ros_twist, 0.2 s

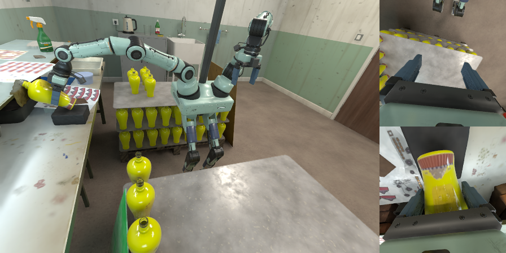R -18 -842 122, -1 -37 -93, 100 -3 0, 85. L 297 -15 296, 0 0 -100, 0 100 0, 94. Camera 955 -576 544, -76 36 -54, 37 92 11

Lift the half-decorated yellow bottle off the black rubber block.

right_twist: {linear: {x: 0.001, y: 0.005, z: 0.040}, angular: {x: 0.00, y: 0.00, z: 0.00}}
right_gripper: {position: 0.075}
left_twist: {linear: {x: 0.000, y: 0.000, z: 0.000}, angular: {x: 0.00, y: 0.00, z: 0.00}}
left_gripper: {position: 0.094}
